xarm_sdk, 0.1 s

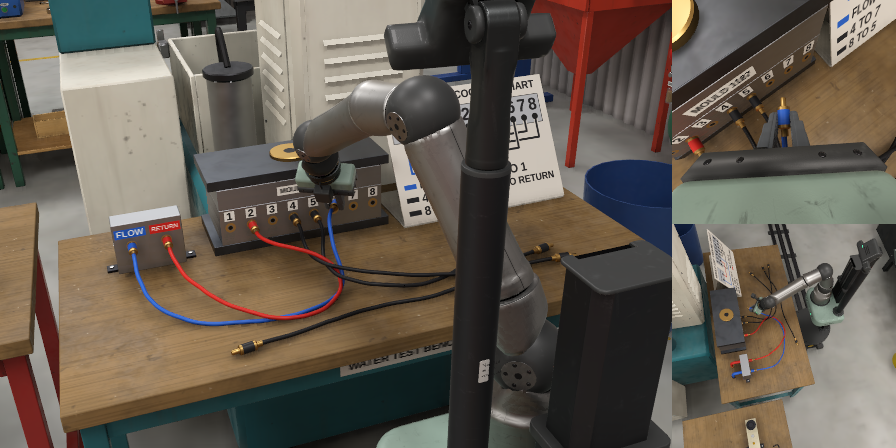R 605 100 120, 48 -31 -82, -54 -84 0, 17. Camera -698 524 774, 85 -28 -46, -32 -95 -3
arm.set_servo_cartesian([605.5, 100.2, 119.9, 180.0, -35.0, -32.5])
arm.set_gripper_position(128)

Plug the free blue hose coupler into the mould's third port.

arm.set_servo_cartesian([612.4, 134.9, 116.1, 180.2, -35.1, -23.7])
arm.set_gripper_position(0)
